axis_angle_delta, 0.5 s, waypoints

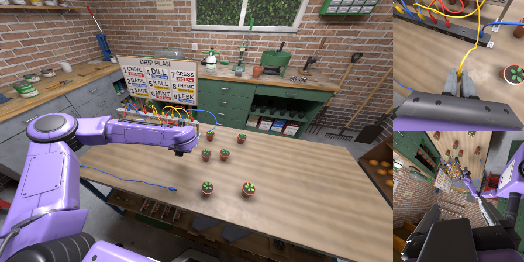R 310 -367 561, 37 78 -51, -89 14 -44, 94. L 505 214 119, 40 35 -85, 24 -93 -27, 13. Base. Head 15 42. Camera 131 21 610, 72 19 -67, 26 -97 0

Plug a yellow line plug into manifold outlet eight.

right position: 0.0 0.0 0.0
left position: 6.4 3.8 0.1; rotation: 0.01 -0.98 -0.20 35.6; gripper: 0.0
base: 0.0 0.0 0.0
